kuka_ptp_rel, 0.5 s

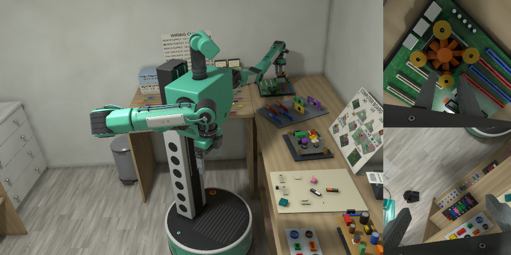R joints 14 115 4 119 121 -94 28, 383 -453 358, 0 0 -100, 0 100 0, 110. L joints -10 67 87 41 13 -107 156, 76 984 104, 0 -1 -100, 88 -48 0, 30. Torso joints 601. Base. Camera 932 -1243 1085, -53 68 -51, 82 56 -11

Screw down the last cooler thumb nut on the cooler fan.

R: PTP_REL {A1 -0.04, A2 0.05, A3 0.06, A4 -0.05, A5 0.05, A6 -0.02, A7 -0.02}
L: PTP_REL {A1 -6.56, A2 0.06, A3 -1.34, A4 0.22, A5 7.80, A6 0.66, A7 -34.04}
L: GRIP(18.8)
